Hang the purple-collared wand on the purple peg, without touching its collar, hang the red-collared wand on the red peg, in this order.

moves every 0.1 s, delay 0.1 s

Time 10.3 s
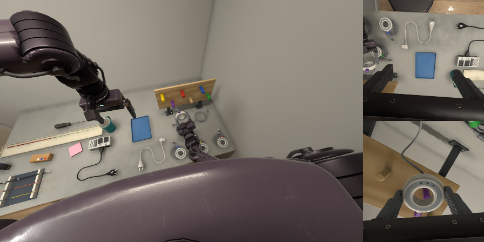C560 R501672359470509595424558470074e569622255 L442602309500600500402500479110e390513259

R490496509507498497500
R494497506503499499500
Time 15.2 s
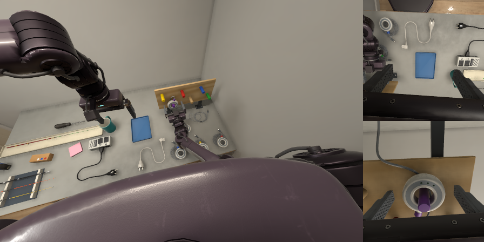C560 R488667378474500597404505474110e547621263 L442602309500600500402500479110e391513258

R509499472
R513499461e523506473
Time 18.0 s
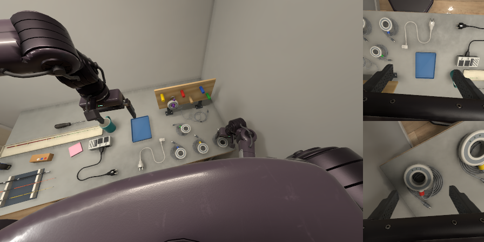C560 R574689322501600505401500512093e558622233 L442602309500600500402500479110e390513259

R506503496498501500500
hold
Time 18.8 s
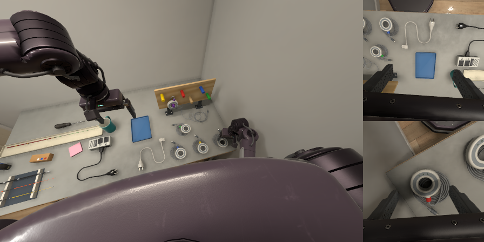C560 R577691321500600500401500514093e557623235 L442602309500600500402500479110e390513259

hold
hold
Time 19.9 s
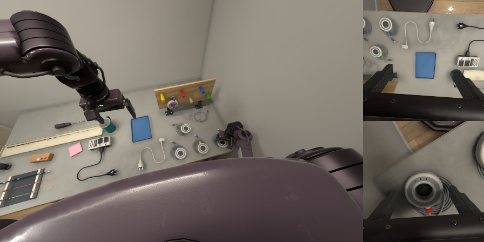C560 R576705322500600500401500517093e564623238 L442602309500600500402500479110e390513259

R500505498
hold
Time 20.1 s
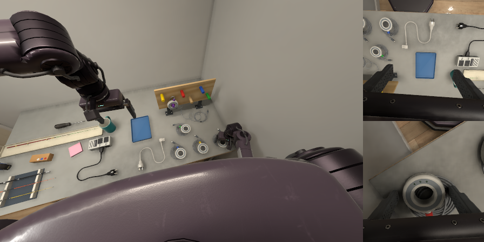C560 R576708322500600500401500517093e565623239 L442602309500600500402500479110e390513259

hold
hold
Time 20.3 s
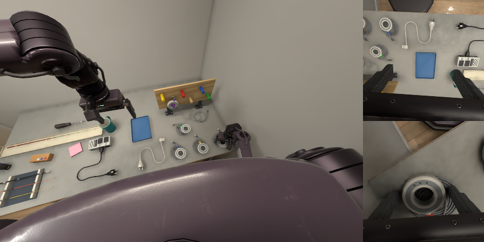C560 R576708322500600500401500517093e566623239 L442602309500600500402500479110e390513259

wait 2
R500499500
hold
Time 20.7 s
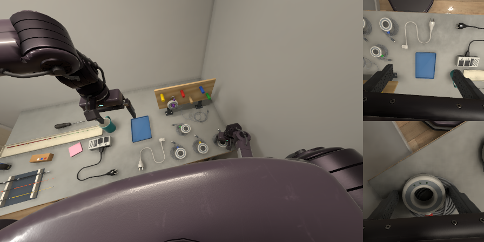C560 R576708322500600500401500517093e565623239 L442602309500600500402500479110e390513259

hold
R500499499
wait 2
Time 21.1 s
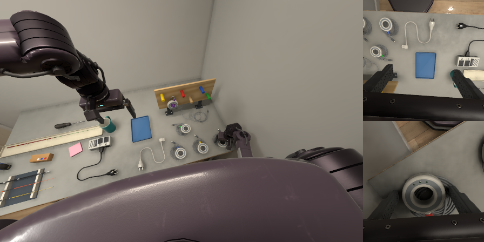C560 R576708322500600500401500517093e565623239 L442602309500600500402500479110e390513259

R500499499500500500460
R500499499500500500460
R500500499500500500460
hold
R500499500501500500460
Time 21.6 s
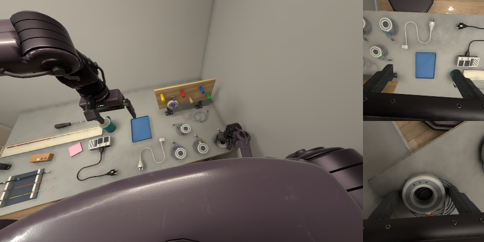C560 R576708322500600500401500517091e565623239 L442602309500600500402500479110e390513259

R500499500501500500460
R500499499500500500490
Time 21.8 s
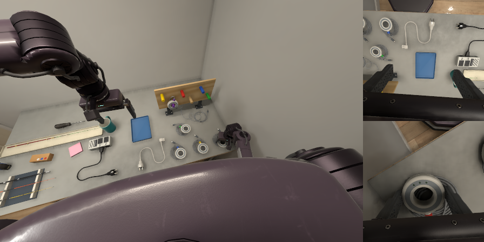C560 R576708322500600501401500517074e566623239 L442602309500600500402500479110e390513259

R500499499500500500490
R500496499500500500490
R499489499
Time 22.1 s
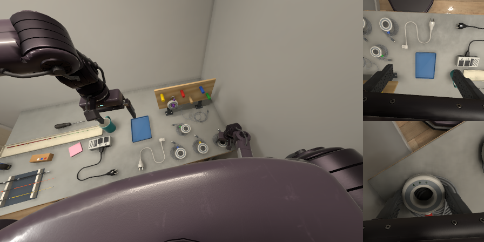C560 R576708322500600500401500517074e565623239 L442602309500600500402500479110e390513259

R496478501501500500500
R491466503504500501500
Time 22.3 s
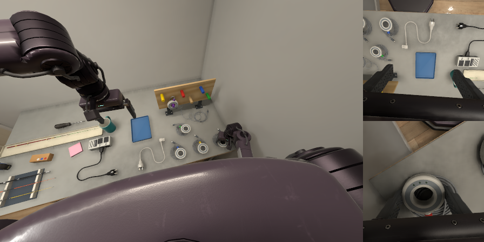C560 R576706322500600500401500517074e565623238 L442602309500600500402500479110e390513259

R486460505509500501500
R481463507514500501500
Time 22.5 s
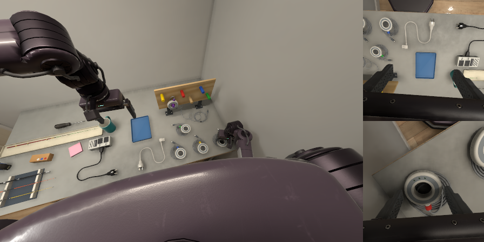C560 R573697324499600505401498516075e560622233 L441602309500600500402500479110e390513259

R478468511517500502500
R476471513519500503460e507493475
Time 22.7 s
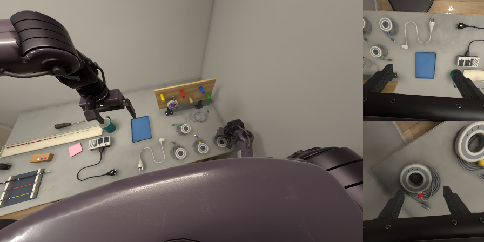C560 R569689326499599517401496516064e559621228 L442602309500600500402500479110e390513259

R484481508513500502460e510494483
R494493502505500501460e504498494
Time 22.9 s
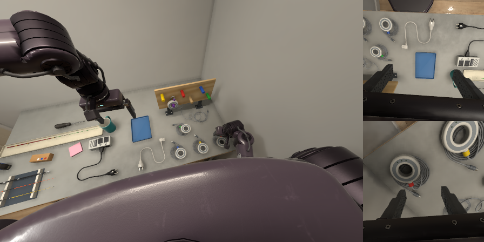C560 R564683329497595530401492515064e562620224 L442602309500600500402500479110e390513259

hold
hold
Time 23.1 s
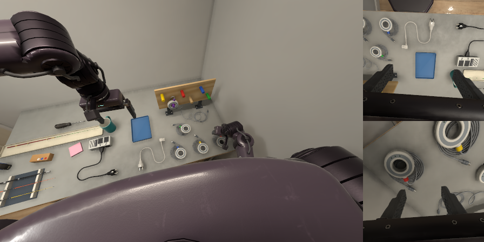C560 R563682329497595531402491515064e561620223 L442602309500600500402500479110e390513259

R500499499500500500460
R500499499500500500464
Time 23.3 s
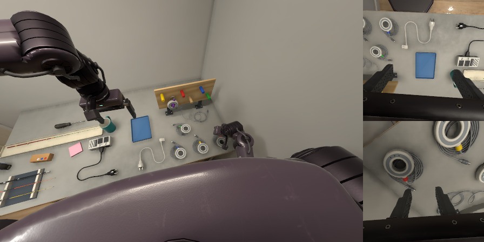C560 R563682329496595531402491515029e561620223 L441602309500600500402500479110e390513259

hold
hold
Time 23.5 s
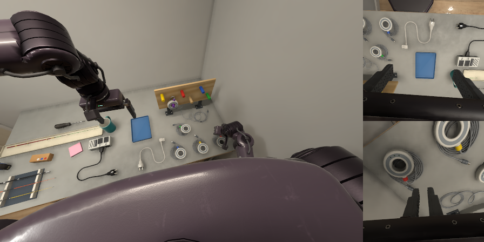C560 R563682329496595531402491515007e561620223 L442602309500600500402500479110e390513259

R504502497498500500540
R508505494495500499540
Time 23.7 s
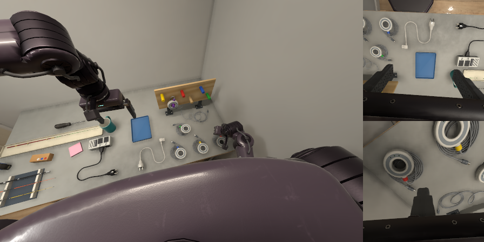C560 R563682329496595531402491515000e561620223 L442602309500600500402500479110e390513259

R514509491490500499540
R519512488487500498540
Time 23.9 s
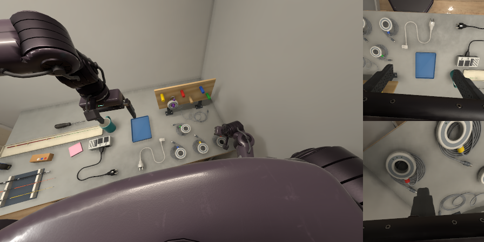C560 R565684328497596526401493516000e559621226 L442602309500600500402500479110e390513259

R521513486485500498540
R521513486485500498540
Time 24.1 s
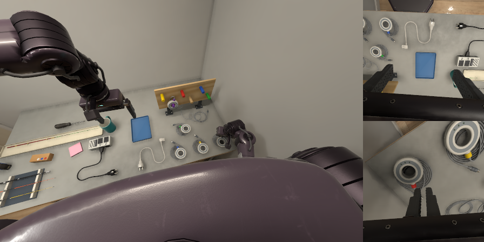C560 R569686326498598518401495516016e558621228 L442602309500600500402500479110e390513259

R515509489489500499540
R509505493493500499540
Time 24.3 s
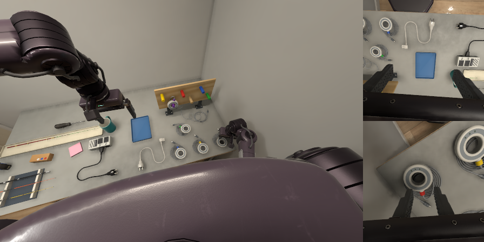C560 R573689323499600507401498517045e557622233 L442602309500600500402500479110e390513259

R504502496497500500534
R501500498499500500500
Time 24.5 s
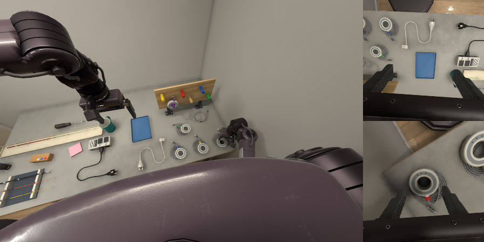C560 R575691321500600501401500517081e557623235 L442602309500600500402500479110e390513259

hold
hold
